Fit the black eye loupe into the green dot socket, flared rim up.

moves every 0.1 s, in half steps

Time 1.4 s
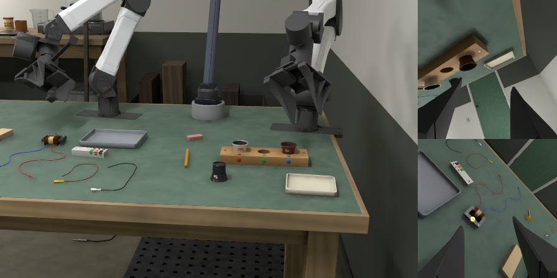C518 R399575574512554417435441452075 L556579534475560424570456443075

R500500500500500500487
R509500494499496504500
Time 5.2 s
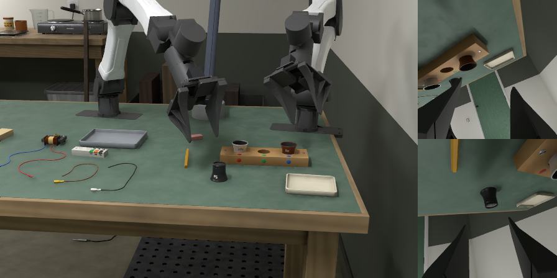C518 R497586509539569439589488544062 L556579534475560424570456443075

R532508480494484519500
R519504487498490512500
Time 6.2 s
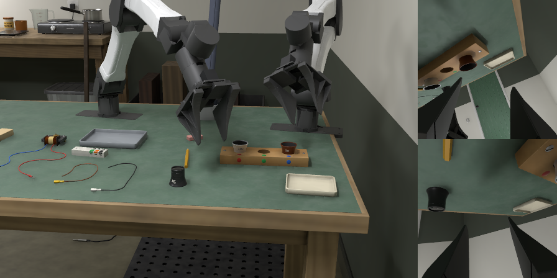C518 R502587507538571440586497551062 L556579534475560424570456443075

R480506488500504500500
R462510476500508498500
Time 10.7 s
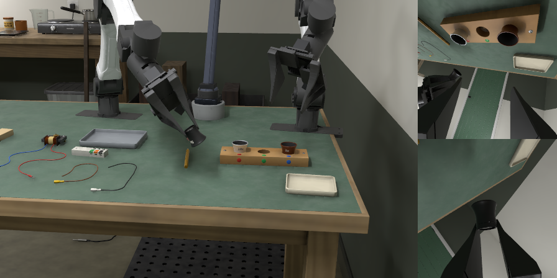C518 R491578499557548433577440522027 L543570529443561444579521442075

R518472522504510458500 L472476488523498537500
R516472522504510458500 L472476488523496539500
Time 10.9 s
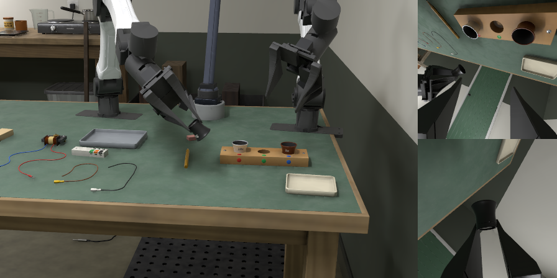C518 R493576501560543432571432520027 L541568528438558447577531444075

R516470522504510460500 L472476488523496539500
R516470523504510460500 L470474486523496539500
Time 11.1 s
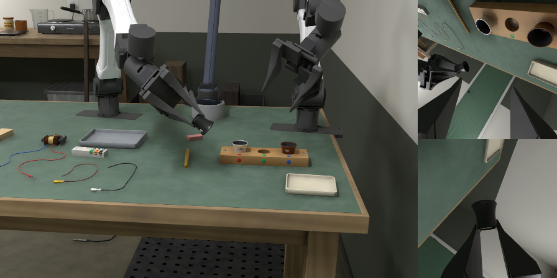C518 R494574503563535431562423516027 L538566527432554451573545448075

R514470521504510458500 L470474486523498539500
R516470523504510458500 L471474484523498539500
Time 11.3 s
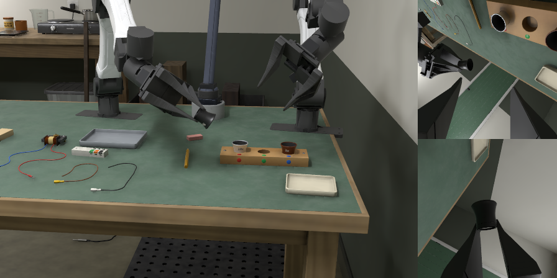C518 R496570505565526428549414513027 L535563525424548455565560454075

R516470523506510458500 L472474484523498537500
R516468522504510458500 L472472484523496537500
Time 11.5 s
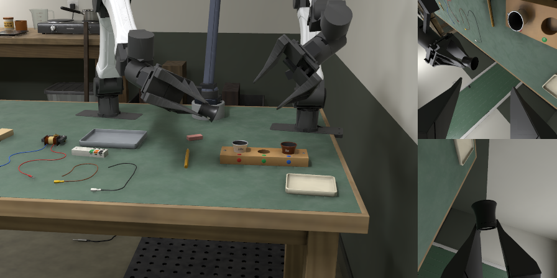C518 R497568507565520427540409510027 L533562524420543458560569458075

R516470522504510458500 L472474484523496537500
R516468522504510458500 L472474484523496539500
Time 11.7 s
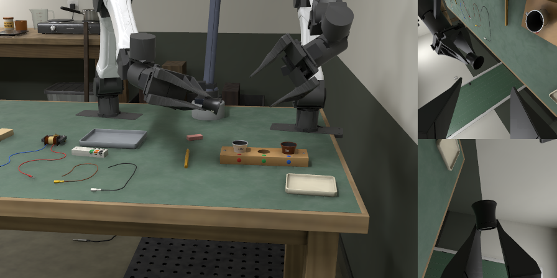C518 R498566509565513425528404508027 L530559523416537460551578465075

R514470523504510460500 L474474487523496539500
R514470521504510460500 L474474487523496539500
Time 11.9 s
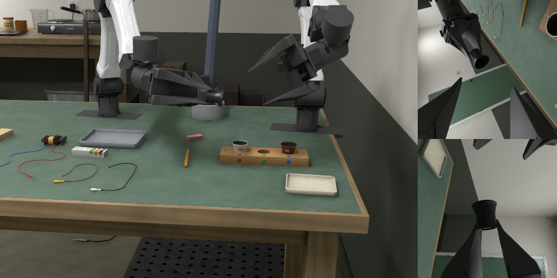C518 R500562511563503422512401505027 L527556521412527461539588473075

R512472521504510460500 L474476485521498537500
R511474518503510462500 L476478485520498534500
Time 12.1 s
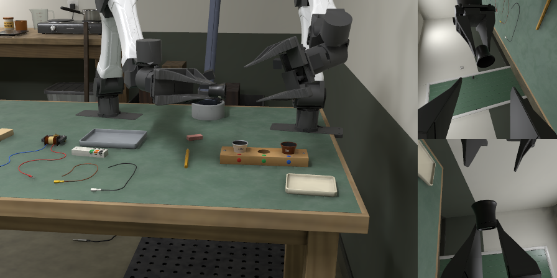C518 R502560513560496420499400504027 L524554520409519462528594481075

R509478518504508468500 L480482490517498528500
R508482514503506476500 L483486493514498521500
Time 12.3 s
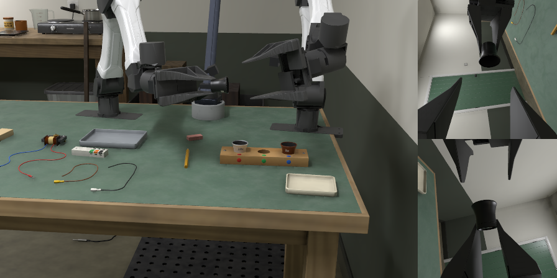C518 R502558515557491419488401503027 L522552519408512462518597486075

R506488509501504484500 L489490496509500514500
hold
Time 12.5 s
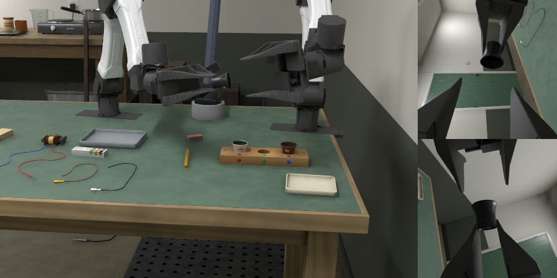C518 R503557516556489418483401502027 L521551519408509462514598489075

hold
R500498500500500498500
hold
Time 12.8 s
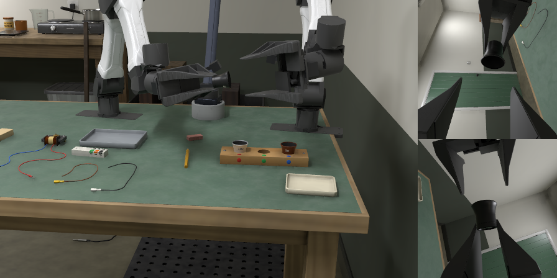C518 R503556516555488418481402502027 L521550518408508463513599490075

hold
L486506511500500500481
